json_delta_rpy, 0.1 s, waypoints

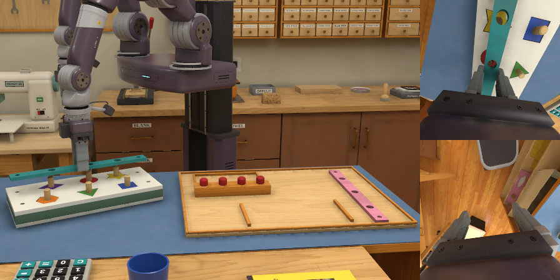R 324 -133 167, 0 0 -100, 0 100 0, 94. L 465 271 92, 0 0 -100, 14 99 0, 29. Base. Camera 925 1454 501, -57 -77 -27, -80 60 0

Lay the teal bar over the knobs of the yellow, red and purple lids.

{"right": {"position": {"x": -0.4, "y": 1.0, "z": 0.2}}, "left": {"position": {"x": 3.1, "y": -3.7, "z": -3.2}, "rotation": {"roll": -0.3, "pitch": -0.3, "yaw": 0.0}, "grip": 0.00}}
